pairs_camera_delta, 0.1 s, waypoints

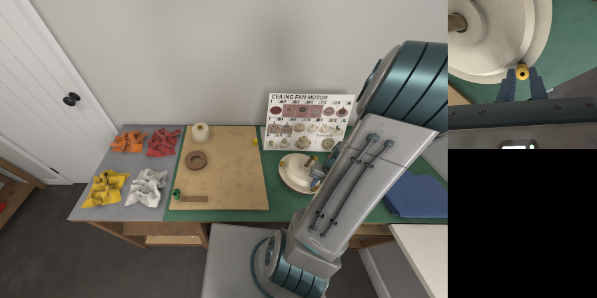R 384 156 683, 0 64 77, 88 36 -30, 20. Base. Camera 716, 0 -64 -77

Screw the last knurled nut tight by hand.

position x=+0 y=+0 z=+1 rotation rx=+0.0 ry=-0.4 rz=-0.5 grip=+5 | base forward=+0 left=+0 turn_left=+0.0
